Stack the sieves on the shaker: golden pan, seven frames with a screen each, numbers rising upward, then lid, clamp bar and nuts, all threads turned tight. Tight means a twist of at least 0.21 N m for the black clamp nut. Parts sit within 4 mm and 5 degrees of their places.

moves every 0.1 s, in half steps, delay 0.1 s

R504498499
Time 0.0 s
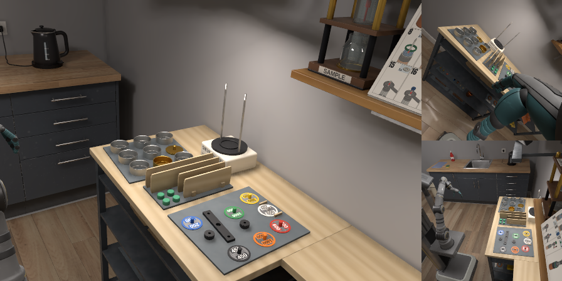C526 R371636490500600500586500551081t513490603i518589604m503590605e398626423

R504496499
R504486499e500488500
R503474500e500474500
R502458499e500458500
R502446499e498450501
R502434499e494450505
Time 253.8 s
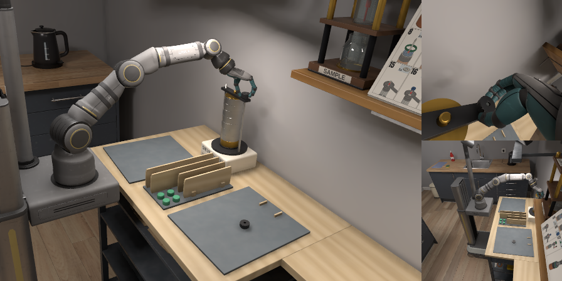C526 R548623610523596513592483465026t511518605i520557605m505556604e447600570

hold
hold
hold
hold
R498496501500498500500t503508499i500497500m500497499
R498496501499492498500t499500500i500499500m500499500
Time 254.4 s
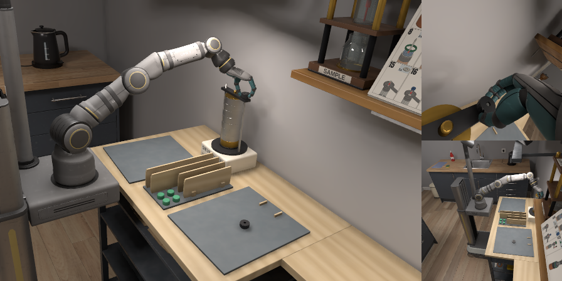C526 R548623610524596513588484456026t511519604i520557605m505557605e451606572

R501496502495478497500t500499500i500501500m500501500
R501498502489456493500t500499500i500502500m500502500
R500500500481424490500t501498500i500502500m500503500
R499502498474394488500t501498500i500503500m500503500
R499502498469374485500t500496500i500503500m500503500
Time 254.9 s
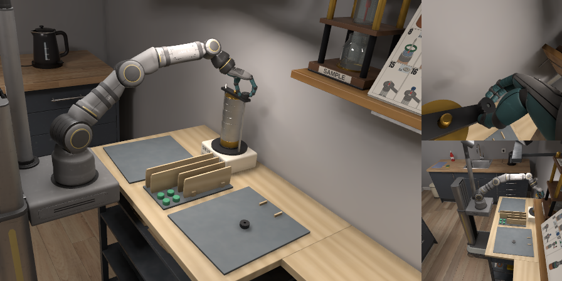C526 R549622611524596513595479477031t510516605i520559605m505559605e445598569

R500500500467366483500t500498500m500504500
R500498500468364480500t501499500i500502500
R501494502470366480500t502501500
R502492499475384482500
R505492496481406487500i500501500
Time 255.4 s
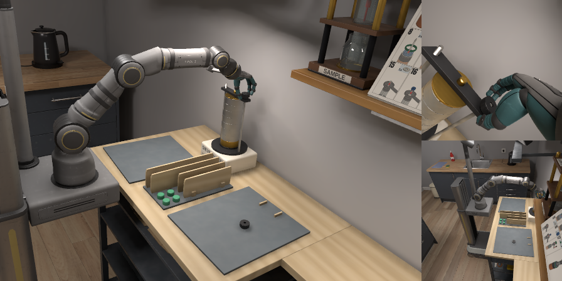C526 R548623611523597511571476566037t511514605i520563605m505564605e451593552

R502496493489442493500
R502500493495470497500
hold
hold
hold
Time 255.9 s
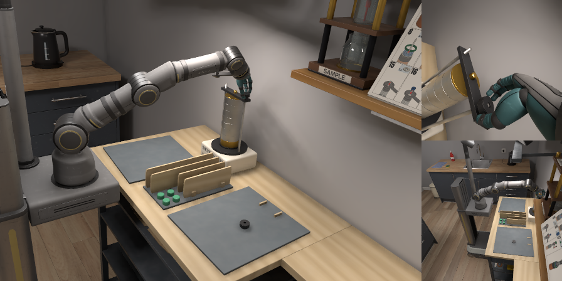C526 R548622611524596512535479591037t513514605i520564605m505564605e461606551

hold
R500500500501502502500t500506500i500495500m500495500
R500500500501504502500
R500498500503506500500t500506500i500495500m500495500
R500498500504512502500t500500499i500495500m500495500
R500498500508528504500t500499500i500495500m500495500
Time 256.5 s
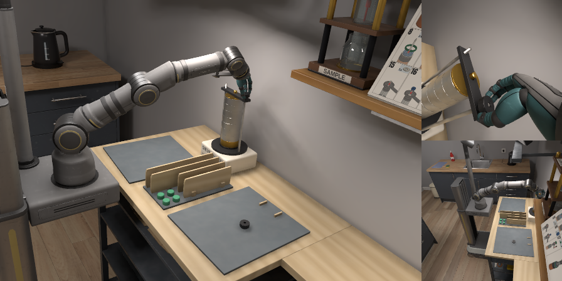C526 R548623611524596513537479591029t512517605i520559605m505559605e461605551

R501500502512550508500t500503500i500499500m500499500
R500500500519580510500t501510498i500499499m500499499
R499500498524604513500t502516497i499497499m500497498
R499500498529618515500t503516497i499496499m500495498
R500498500531624515500t504515497i499494499m500494498
